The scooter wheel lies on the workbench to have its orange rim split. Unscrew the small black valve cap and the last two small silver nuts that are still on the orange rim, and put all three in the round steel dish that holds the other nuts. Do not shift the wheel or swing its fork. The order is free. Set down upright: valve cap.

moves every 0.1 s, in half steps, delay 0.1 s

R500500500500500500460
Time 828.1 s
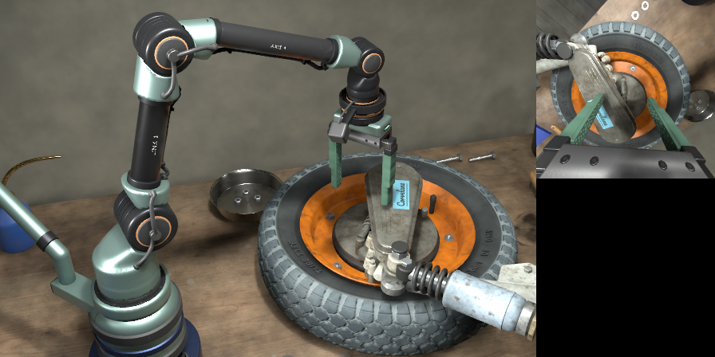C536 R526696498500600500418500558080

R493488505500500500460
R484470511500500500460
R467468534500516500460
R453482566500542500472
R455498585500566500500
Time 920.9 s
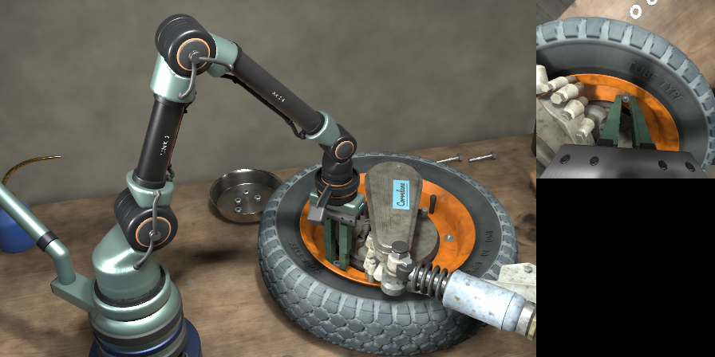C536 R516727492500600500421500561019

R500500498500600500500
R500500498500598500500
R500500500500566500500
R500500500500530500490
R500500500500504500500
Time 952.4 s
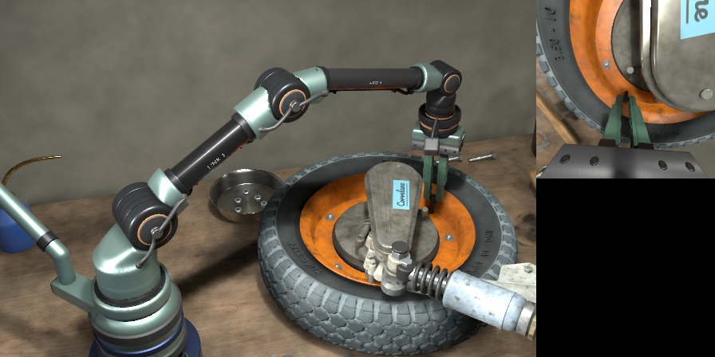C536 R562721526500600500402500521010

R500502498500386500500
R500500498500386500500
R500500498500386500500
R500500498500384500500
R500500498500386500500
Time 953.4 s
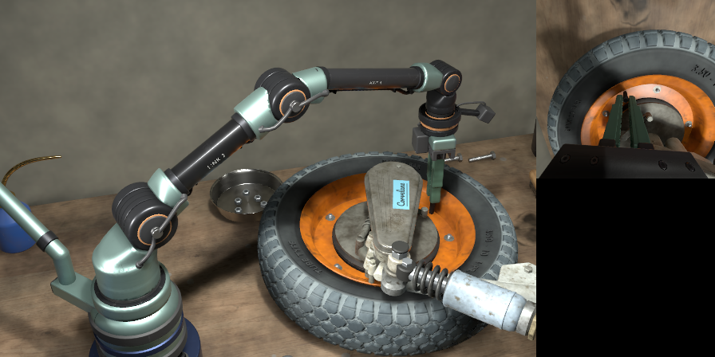C536 R562721526500600500518500402010

hold
hold
R500500500500504502510
R500500500500514502506
R500500500500552500500
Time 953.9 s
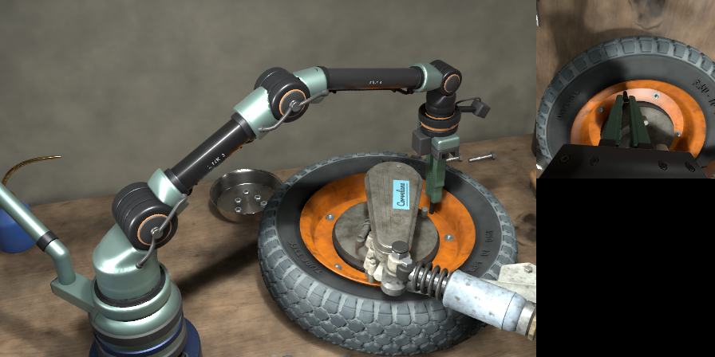C536 R562721526500600500528500404010

R500500500500590500500
R500500500500610500500
R500500500500614500500
R500500500500614500500
R500500500500612500500
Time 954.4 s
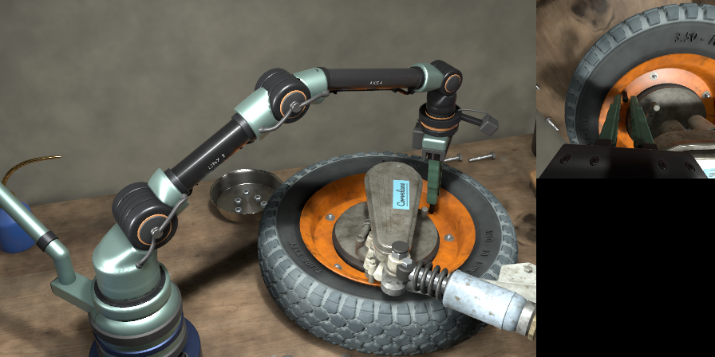C536 R562721526500600500446500416016

R500500500500614500500
R500500500500614500500
R500500500500614500500
R500500500500614500500
R500500500500612500500
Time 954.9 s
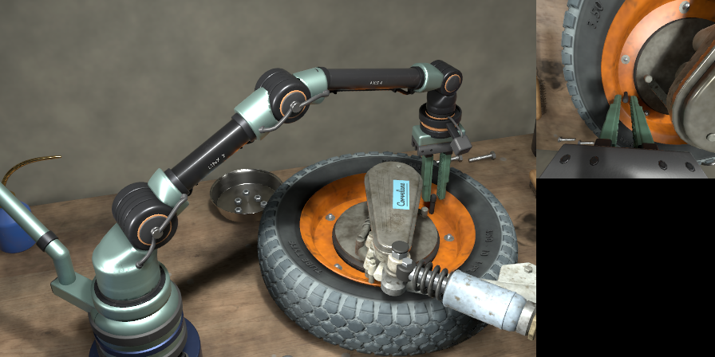C536 R562721526500600500400500504016

R500500500500614500500
R500500500500614500500
R500500500500612500500
R500500500500614500500
R500500500500614500500
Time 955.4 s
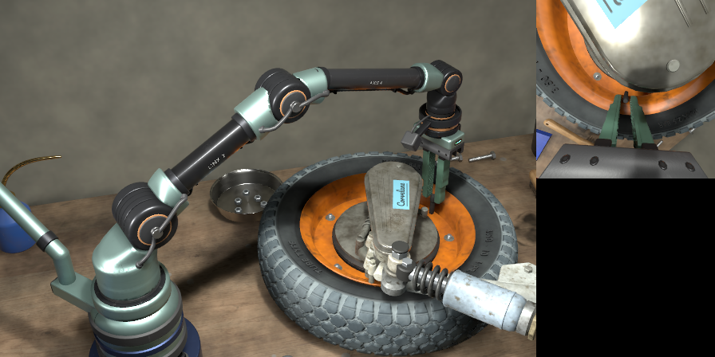C536 R562721526500600500452500588016

R500500500500614500500
R500500500500614500500
R500500500500614500500
R500500500500612500500
R500500500500614500500
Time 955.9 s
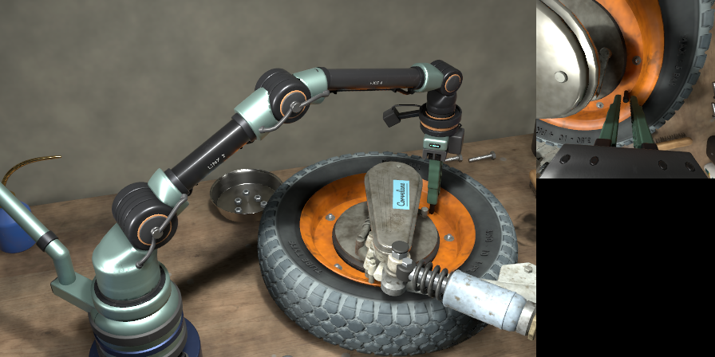C536 R562721526500600500542500591016

R500500500500614500500
R500500500500614500500
R500500500500612500500
R500500500500614500500
R500500500500614500500
